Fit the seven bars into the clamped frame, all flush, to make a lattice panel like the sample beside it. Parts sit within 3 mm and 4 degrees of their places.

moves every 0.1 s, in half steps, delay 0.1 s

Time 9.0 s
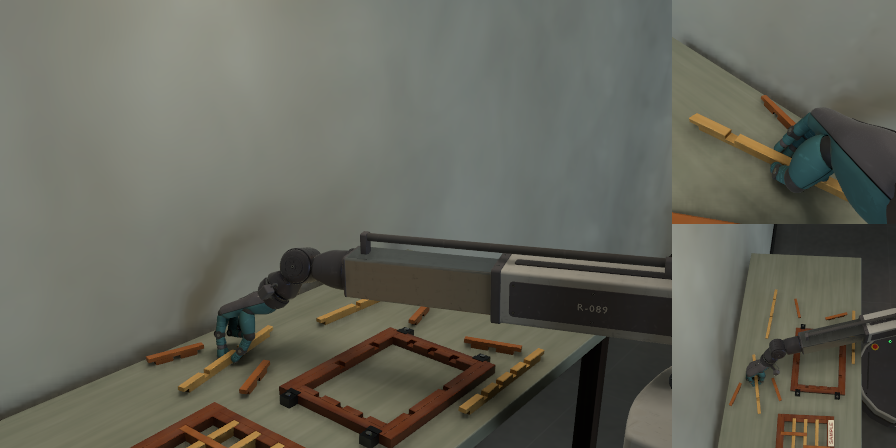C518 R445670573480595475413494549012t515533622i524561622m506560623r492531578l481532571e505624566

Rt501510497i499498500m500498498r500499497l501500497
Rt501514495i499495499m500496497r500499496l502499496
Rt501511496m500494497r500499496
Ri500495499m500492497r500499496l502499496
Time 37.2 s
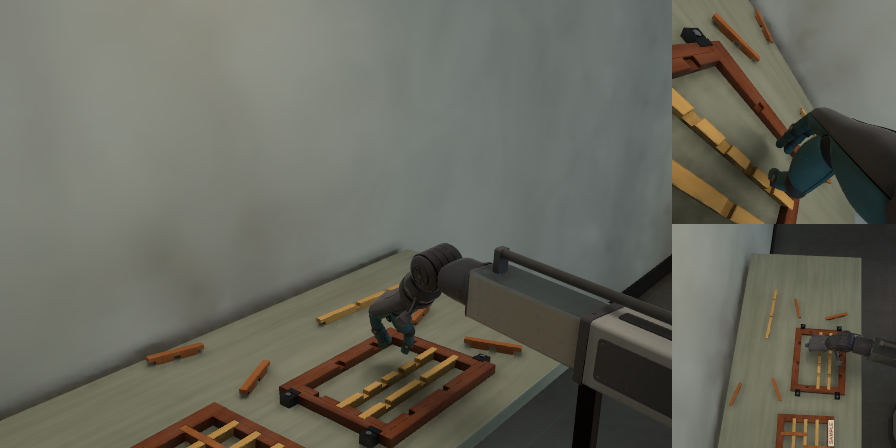C518 R524658564518595524425497566030t514525622i524570623m507570623r491531578l482532570e554611514

R540498608
R545500605502502499500
R548500601503504497500
R551502598503504497500
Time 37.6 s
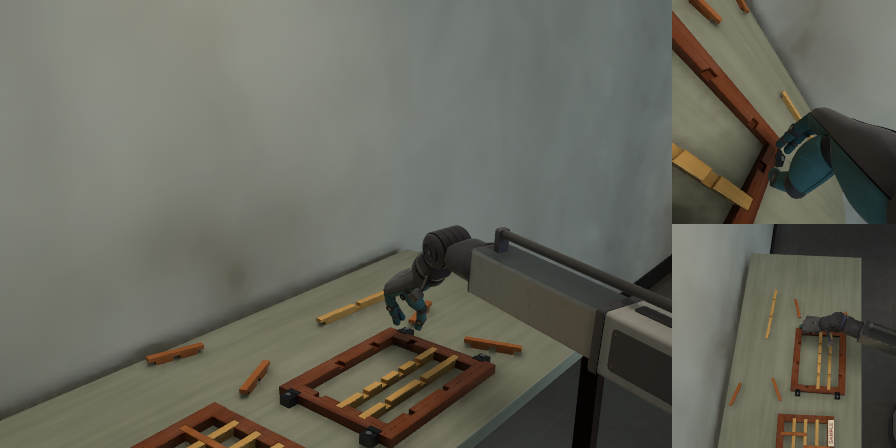C518 R533657587519595525426497568030t514525622i524570623m507570623r491531579l482532570e559610535

R548506591502504499500
R542510575
R535514557502502499500
R524514535
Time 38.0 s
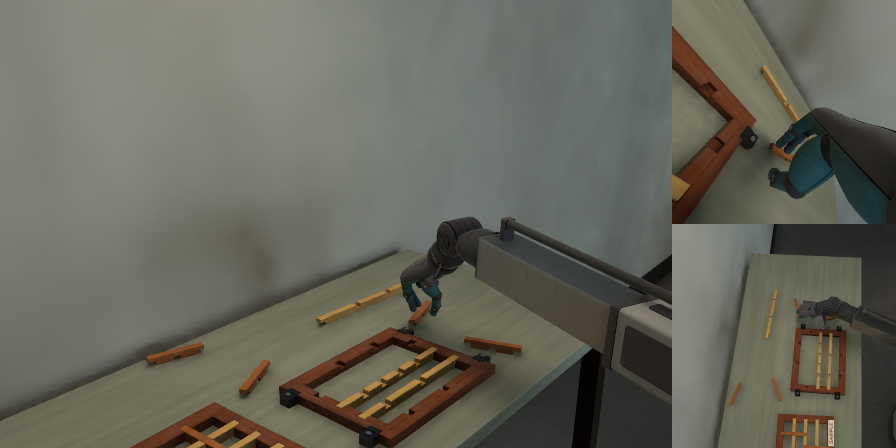C518 R543659604521595525428498569030t514525622i524570623m507570623r491531579l482532570e566611552

R513512520
R504506509
hold
hold
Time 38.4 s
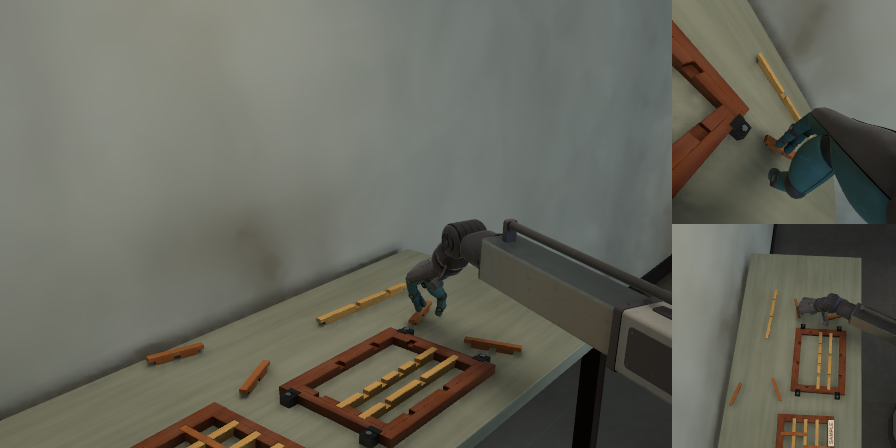C518 R545661609521594526428497570030t514525622i524570623m507570623r491531579l482532570e568614557

hold
hold
R500498500
R501498498
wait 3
B502500500
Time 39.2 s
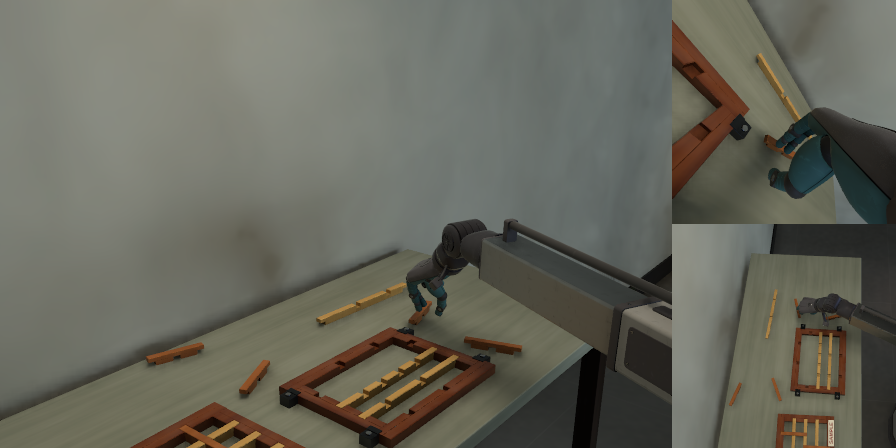C518 R545661608521594526428497570030t514525622i524570623m507570623r491531579l482532570e569613556

B511500500
B524501500
B538501499
B548502499
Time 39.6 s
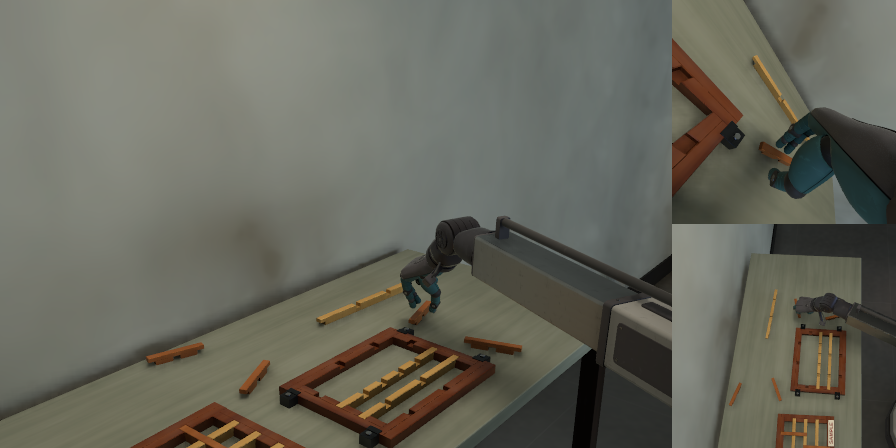C518 R541660612521594526428497570030t514525622i524570623m507570623r491531579l482532570e565613559

B554502499
B557502499
B556501499
B550501500
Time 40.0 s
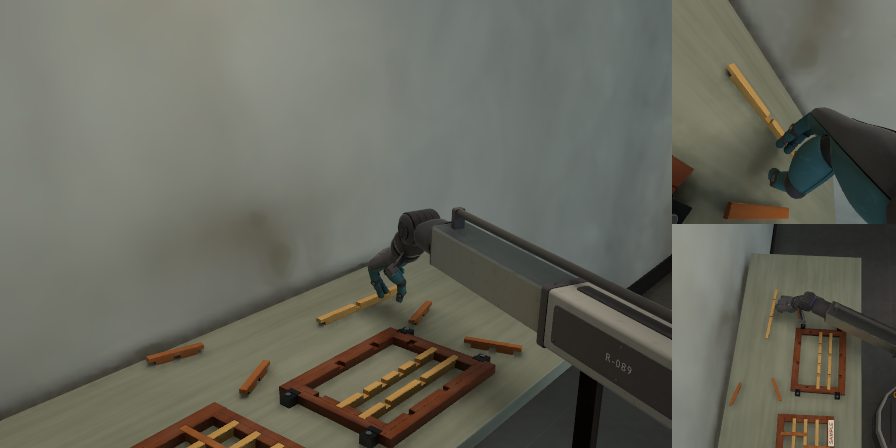C518 R524661628521594526428497570030t514525622i524570623m507570623r491531579l482532570e549613574

B540501500
B528501500
B514501500
hold
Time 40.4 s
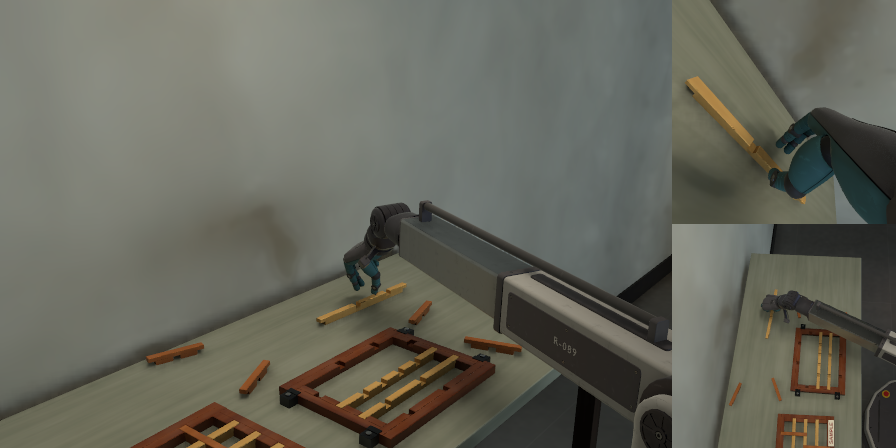C518 R513661639522594525428498570030t514525622i524570623m507570623r491531579l482532570e537613586

hold
R500498500
hold
hold
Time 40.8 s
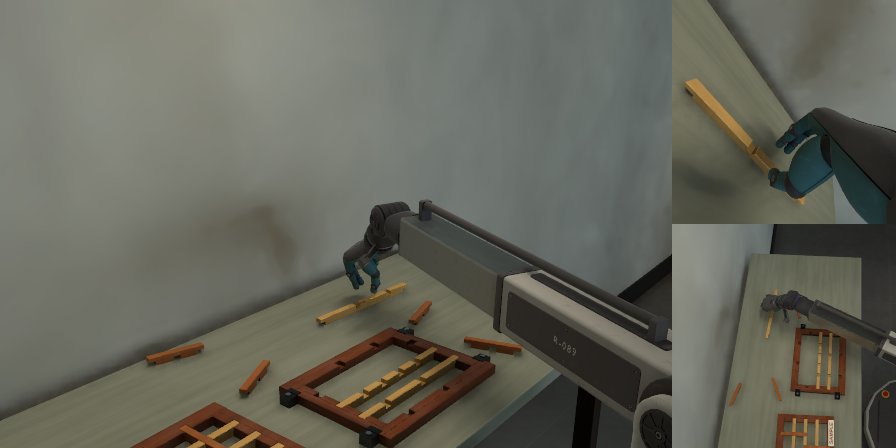C518 R513661639521594526428497570030t514525622i524570623m507570623r491531579l482532570e536613587

hold
hold
R498504499
R498508499
R498512499
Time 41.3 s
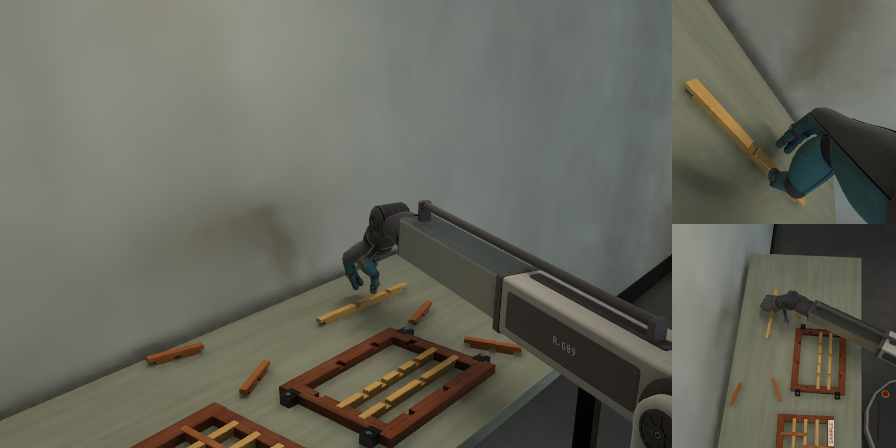C518 R513661639521594526428497570030t514525622i524570623m507570623r491531579l482532570e536614587

R498512501
R496512501
R496512499
R498512499
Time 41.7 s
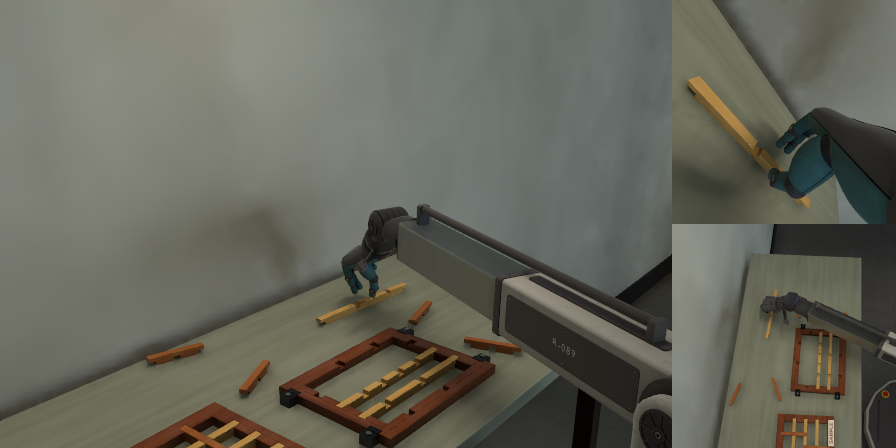C518 R512664639521594526428497570030t514525622i524570623m507570623r491531579l482532570e535616587

R498512499
R500512500t501502500i500499500m500499500
R500510500t501505500i500492499m500496500
R499510502t500506500i500491499m500495500
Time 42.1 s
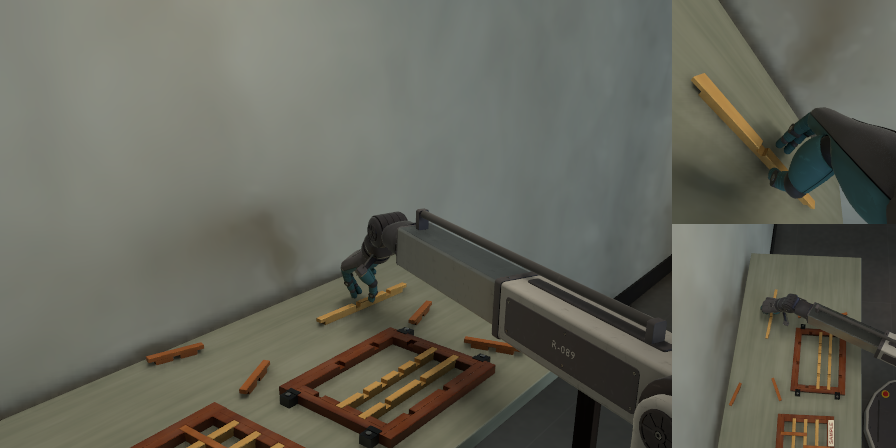C518 R512666639522594526428497570028t515526622i524569623m507569623r491531579l482532570e535618586

R499512502t500506500i500493499m500495500
R500512500t500505500i500496500m500495500
R500512500t500505500i500497500m500495500
R500510500t500505500m500495500
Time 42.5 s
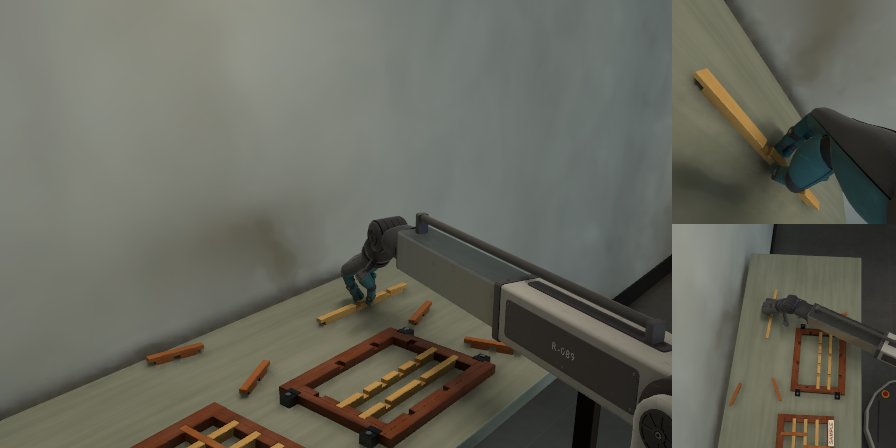C518 R512669639521594526428497570014t515533623i524560622m507562623r491531579l482532570e535620587

Rt500500499i500502500m500494500
Rt500503499i500499500m500499500
Rt501508497i499496499m499497498r500500498l501500500
Rt502514495i499494498m499495497r500499496l501499496
Rt502514495i499493499m499493497
